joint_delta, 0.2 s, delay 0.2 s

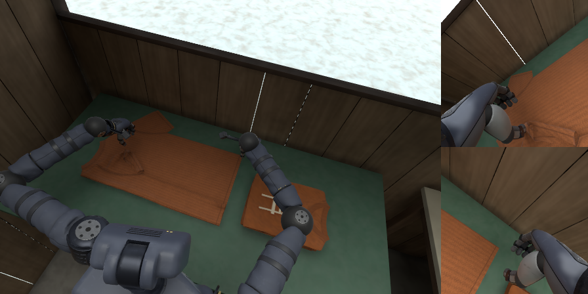R joints 92 12 -87 68 -117 69 -129, 687 3 152, 0 0 -100, 99 16 0, 38, tips 16 21 125, 21 73 125, 4 73 125, -13 74 122, -28 76 109. L joints 76 93 -70 112 72 -61 34, 488 474 163, 6 1 -100, -98 -17 -6, 47, tips 15 -16 124, 21 -78 125, 4 -78 125, -13 -78 121, -28 -80 109. Torso joints 616. Base. Camera 5 -152 1078, 56 22 -80, 45 -89 7

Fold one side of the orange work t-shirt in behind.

R500500500501500500500501t500500500i500500500m500500500r500499500l500500500 L495543499539512511501501t500501500r500500500l500500500 B522500500
